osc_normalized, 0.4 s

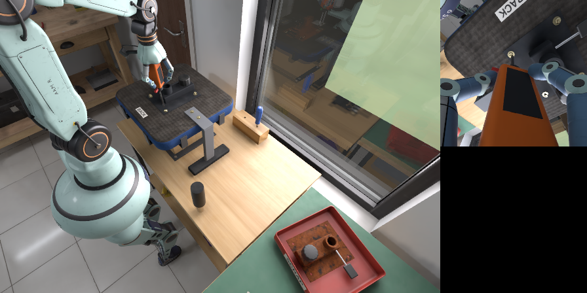R 306 103 392, 0 0 -100, 92 39 0, 42, tips 0 -29 146, 32 9 146, -19 17 145. Base. Camera 13 -590 916, 40 46 -79, 76 -65 0

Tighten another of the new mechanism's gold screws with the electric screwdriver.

[0.004, 0.449, 0.042, -0.010, -0.010, -0.386, 0.61, 0.000, 0.000, 0.000, 0.004, -0.012, -0.001, 0.002, 0.009, 0.000, 0.000, 0.000, 0.000]
